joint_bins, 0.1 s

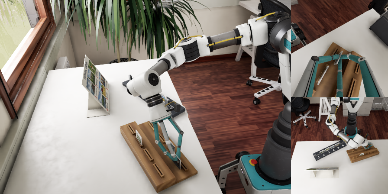R joints 85 9 -82 63 -69 74 -161, 559 223 53, -30 55 -78, 88 47 -1, 0, tips 0 -7 199, 4 4 199, -5 4 199. Torso joints 213. Camera 647 819 744, 1 -82 -57, -100 2 -5

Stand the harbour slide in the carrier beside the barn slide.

130 129 129 130 129 129 131 8 128 128 128 128 128 128 128 128 128 128
